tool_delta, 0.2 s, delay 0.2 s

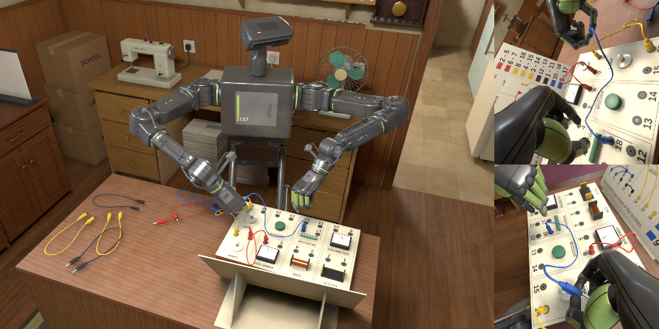R -4 918 1060, 29 74 61, 61 35 -72, 1, tips 18 34 106, 19 57 107, 7 44 63, -10 42 56, -22 42 51. L 203 910 1031, 7 98 -18, 87 2 49, 12, tips 15 -27 124, 15 -66 125, 7 -44 74, -10 -40 66, -21 -39 59. Base. Camera 1827, 1 58 82, 100 -1 0

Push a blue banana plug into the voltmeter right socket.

R499500499500500500499t501511494i502491495m500500500r500500500l501499501 L519478481493490564499t500500500i500500500m500500500r500500500l500500500 B500500500
